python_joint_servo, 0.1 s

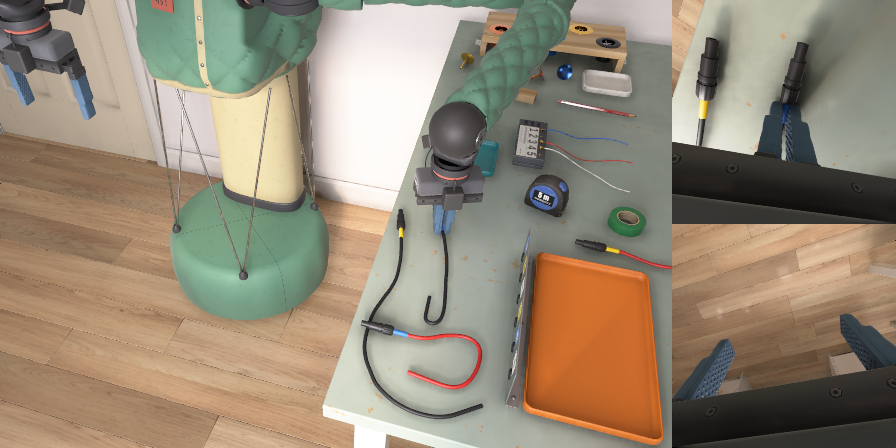R joints 104 23 -84 108 -75 96 -93, 637 79 247, 0 0 -100, 0 100 0, 110. L joints 81 106 -88 120 89 -83 -142, 455 692 13, 0 0 -100, -41 91 0, 6. Torso joints 518. Camera 1258 791 761, -68 -26 -69, -35 94 -1
right.servo_j([1.809, 0.397, -1.466, 1.889, -1.302, 1.684, -1.623])
right.gripper.move(0.110)
left.servo_j([1.418, 1.851, -1.535, 2.095, 1.545, -1.444, -2.475])
left.gripper.move(0.006)
torso.move(0.518)

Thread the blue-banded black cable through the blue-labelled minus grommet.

right.servo_j([1.806, 0.391, -1.468, 1.885, -1.296, 1.681, -1.603])
left.servo_j([1.433, 1.852, -1.540, 2.095, 1.547, -1.454, -2.476])
left.gripper.move(0.000)
